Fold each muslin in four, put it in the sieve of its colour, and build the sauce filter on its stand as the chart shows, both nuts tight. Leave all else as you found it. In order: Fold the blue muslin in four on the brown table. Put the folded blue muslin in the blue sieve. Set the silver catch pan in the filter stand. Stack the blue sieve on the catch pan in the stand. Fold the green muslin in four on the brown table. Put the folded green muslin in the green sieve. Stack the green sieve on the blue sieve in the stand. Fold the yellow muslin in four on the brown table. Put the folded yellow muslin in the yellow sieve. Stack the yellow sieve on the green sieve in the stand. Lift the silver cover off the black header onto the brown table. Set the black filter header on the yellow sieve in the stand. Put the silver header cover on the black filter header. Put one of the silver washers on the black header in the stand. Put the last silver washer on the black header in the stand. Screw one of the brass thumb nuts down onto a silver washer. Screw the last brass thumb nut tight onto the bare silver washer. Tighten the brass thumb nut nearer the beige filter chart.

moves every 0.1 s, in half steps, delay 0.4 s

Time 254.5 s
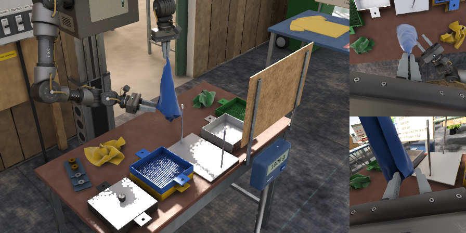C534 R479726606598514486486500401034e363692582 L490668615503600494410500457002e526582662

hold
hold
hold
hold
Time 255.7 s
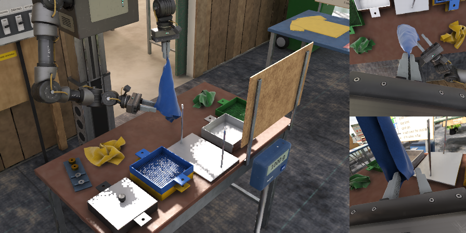C534 R479726606598514486486500401034e364693583 L489668615503600494410500457002e526582662

hold
hold
hold
hold
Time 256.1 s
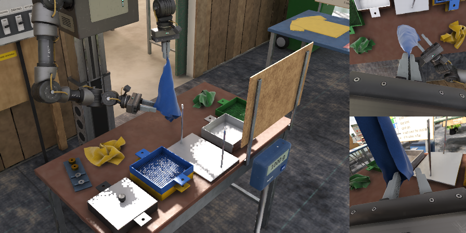C534 R479726606598514486486500401034e364693583 L489668615503600494410500457002e526582662

hold
hold
hold
hold
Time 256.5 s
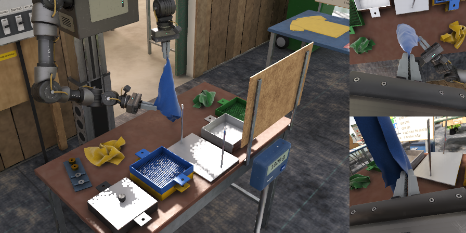C534 R479727606598514486486500401002e364693583 L489668615503600494410500457002e526582662

R491496503500498506500 L501502507500506500500
R482492504500496511500 L504504516500514500500e510494513
R472488505501492518500 L505508526499524501500e512486521
R465486507501488524500 L508512534499530501500e515484527
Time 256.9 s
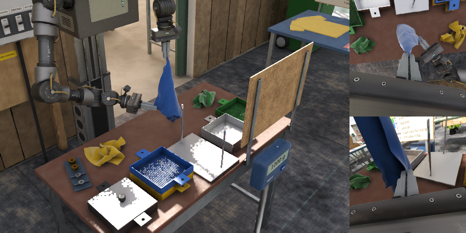C534 R479727606598514486486500401002e364693583 L489668615503600494410500457002e526582662

R462482507501486527500 L507514538500532500500e519498526
R462480507501486527500 L508514537500534500500e521506524
R467480504501486527500 L505514534500534500500
R470482504501486527500 L507514533500532500500
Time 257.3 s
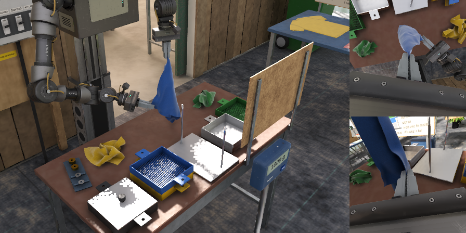C534 R475725606597523490489500401002e361690579 L490670619502600493406500467002e528581664

R475480502498484527500 L507514533501528499500
R475480502495480527500 L507514533501526499500
R476478501494478525500 L505514531503524500500
R476480498494476525500 L505514531503524500500
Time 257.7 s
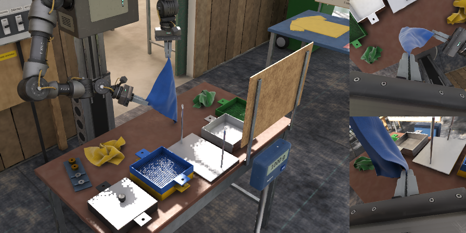C534 R468721607591541498499499400002e357682569 L492672626500600493401500490002e532581670

R479480498495478527500 L507514530503524500500
R479478498495478527500e555412436 L507516530501524499500
R480476500495478527500 L504516527500524500500
R480478500494476528500 L504514527501522501500
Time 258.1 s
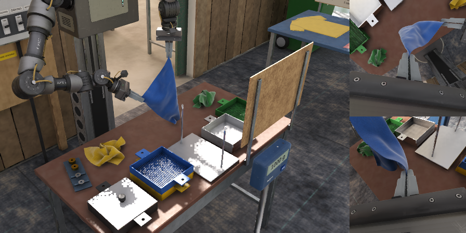C534 R463717608582556508512497401002e358672558 L493675632500600494400500507002e535583673

R480476500494476528500 L502514528503524500500
R480478503494478528500 L502514525503524500500
R482476504494478528500 L500514525501524499500
R483474505491478528500 L498514524501522499500
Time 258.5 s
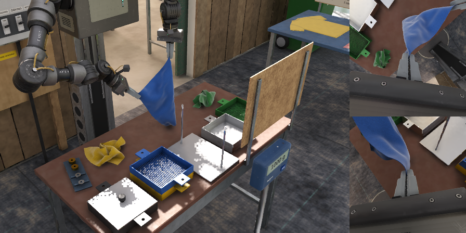C534 R458713607570570517527497404002e366656546 L494678637499600495403500524002e537585676

R484472504488480528500 L495514524501520499500
R486472505486482525500 L497512523501518499500
R486472505484482527500 L497512523501518499500
R484472507483482525500 L495514524503518500500
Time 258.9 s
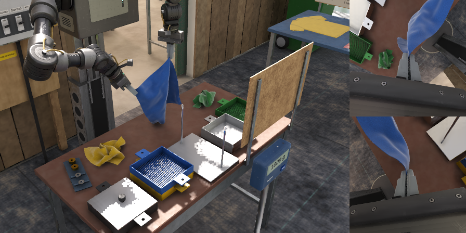C534 R455708608553582523541498409002e381639540 L494681642499600496408500539002e539587678

R486470505483482525500 L493514524503518500500
R486468505483482525500 L494512523501518499500e501504499
R484466504483482525500 L493512521501518499500e500502497
R483466505481482527500 L493512521500518500500
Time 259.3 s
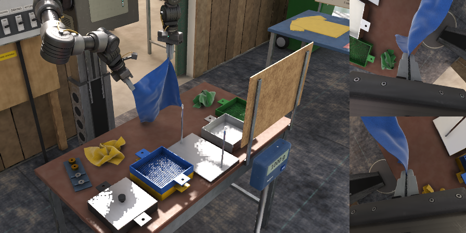C534 R451702608536591519553497415002e398624540 L493684647499600498414500550002e540589679

R483466505483484525500 L490512521500518500500
R486466505483484525500 L490512521501518499500
R489470503486486520500 L491510517501514499500
R491478503490490515500 L493508510501510499500
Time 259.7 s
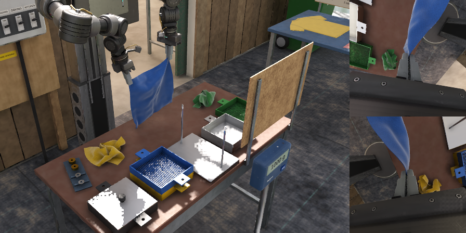C534 R448696609518598511563497422002e414609546 L492686651499600499420500560002e540591679

R494488500494494508500 L496504504
hold
hold
hold
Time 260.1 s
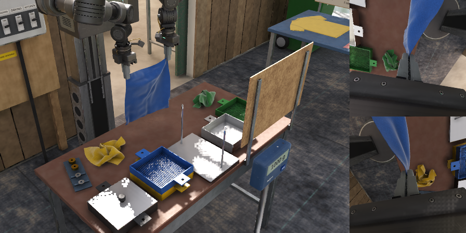C534 R446690609503600501571499429002e426597555 L490689655500600499427500569002e540593678

hold
hold
hold
hold
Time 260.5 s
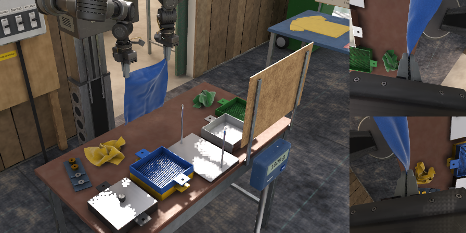C534 R445689609500600500572500430002e428595558 L490689655500600500428500570002e540593677

hold
hold
hold
hold
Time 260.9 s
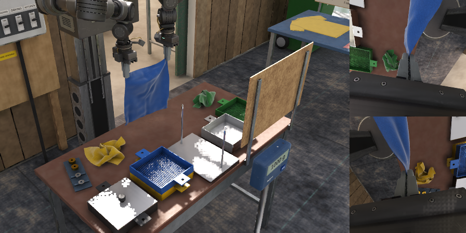C534 R445689609500600500572500430002e428595558 L490689655500600500428500569002e540593677

hold
hold
hold
hold
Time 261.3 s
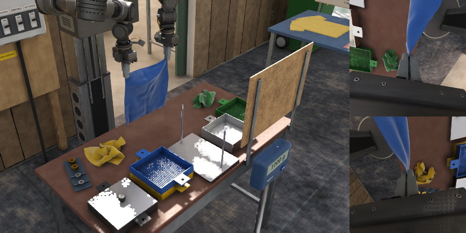C534 R445689609500600500572500430002e428595558 L490689655500600500428500569002e540593677

hold
hold
hold
hold
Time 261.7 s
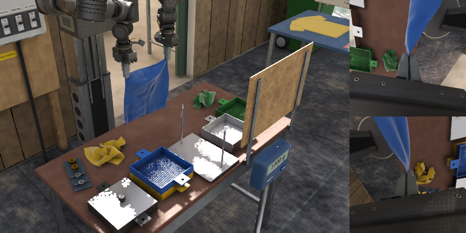C534 R445689609500600500572500430002e428595558 L490689655500600500428500569002e540593677

hold
hold
R493500510504500504500 L494502511504502504500
R484502521508500509500e500502497 L487506524507502507500
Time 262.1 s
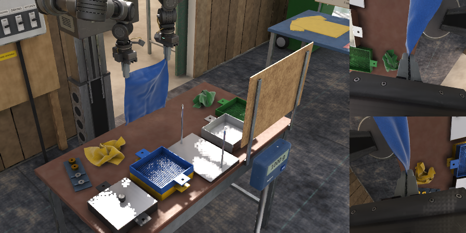C534 R445689609500600500572500430002e428595558 L490689655500600500428500569002e540593677

R473506532513500513500e501510499 L478512538513500513500
R468510539517500517500e499520493 L473516543515500516500
R467512541518500519500e499526493 L471518545518500519500
R470514538520500517500 L474518542518500519500
R471516534515500516500 L477520539515500516500
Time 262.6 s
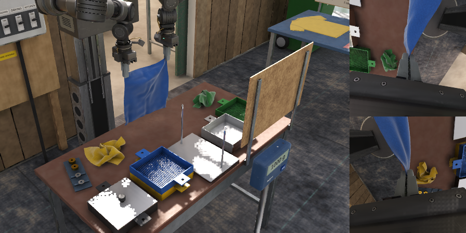C534 R444689611498600502572503430002e428595557 L489690657498600502429497570002e541594678

R474520534513500513500 L478522538513500513500
R478522532511500511500 L480524536511500511500
R480524531511500511500 L483524534511500511500
R483526525511500511500 L484526527511500511500
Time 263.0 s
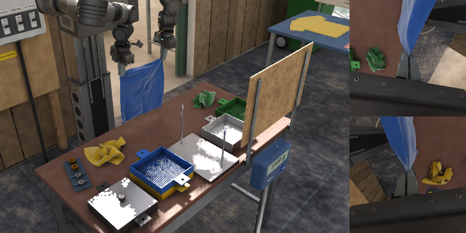C534 R438691619486598513570519432002e428600557 L484693666486598513430481569002e543600681

R486528520510500510500 L488526520510500510500
R491530511 L491528511
R494532506 L494530506
R497532500 L499532501
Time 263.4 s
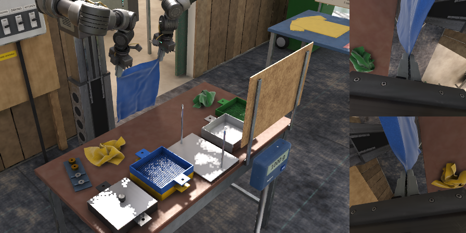C534 R433696625478595521568531434002e429607557 L480698673478595521432470567002e545607683

R500532500497500497500 L500534500497500497500
R503530497494500494500 L504532496494500494500e496518493
R507528493492500491500 L507528493492500491500
R517524483490500490500 L516522485490500490500
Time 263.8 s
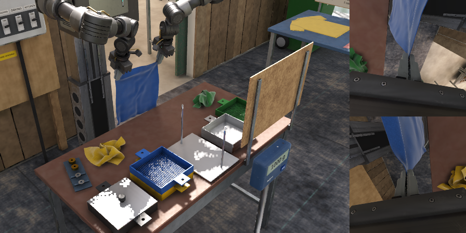C534 R431702628474593526567537435002e429614557 L478703675474593525433464565002e545613684

R524522476489500489500 L523520478489500489500
R530522471489500489500 L530520471489500489500
R530522471489500489500 L530522471490502490500
R530522471490500490500 L530522471492500491500
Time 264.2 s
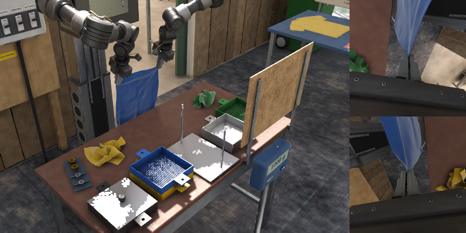C534 R432708627477595523568532434002e430619558 L479709675477595522432468566002e544617683

R526522472492500491500e501500501 L529524472492500491500
R526522472493500493500 L527524474492500491500
R527524474493500493500 L527524474492500491500
R527524474493500493500 L527524474493500493500
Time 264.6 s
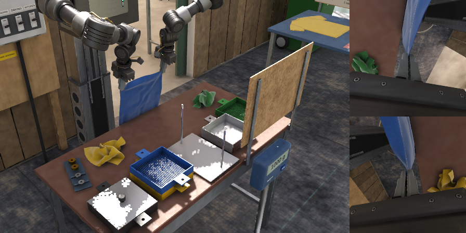C534 R437712622484597516570522432002e430620559 L484714670484597515430478568002e544619683

R527526474493500493500 L527524474493500493500
R527526474493500493500 L527526474493500493500
R526526475493500493500 L526526475493500493500
R526526475493500493500 L526526475493500493500
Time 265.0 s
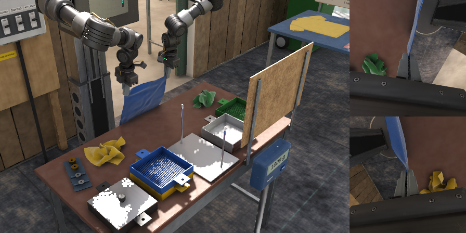C534 R443717617489599511571515431002e430621559 L489718665489599510429485569002e544621683

R526526475494500491500 L524526476493500493500e497510497
R524526476493500493500 L524526476493500493500
R523528475494500494500 L524526476494500494500
R519524482494500494500 L520522480494500494500
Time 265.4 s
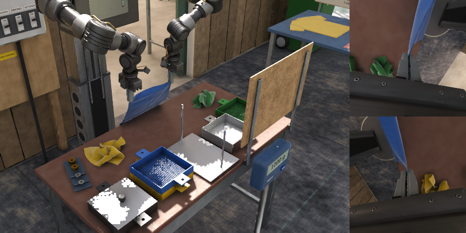C534 R448722611493600506571509430002e430623559 L495724659494600506429491570002e544624684

R514516486 L514518486
R507508493 L507510493
R503502497499500499500 L503502497499500499500
hold
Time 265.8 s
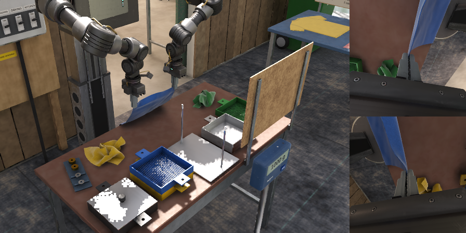C534 R453727607498600502572503430002e430626559 L500729655498600502429497570002e543627683

hold
hold
R500500500
L500500500
